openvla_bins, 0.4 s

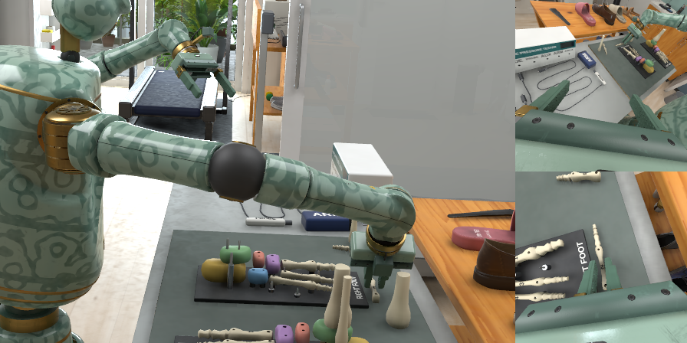R 221 207 1443, -2 67 74, 100 5 -1, 15. L -108 -198 1901, 54 74 -39, -66 8 -75, 110. Base. Camera 635, 6 -96 -28

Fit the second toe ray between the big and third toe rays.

128 134 130 128 128 128 35 128 128 128 128 128 128 255 128 128 128
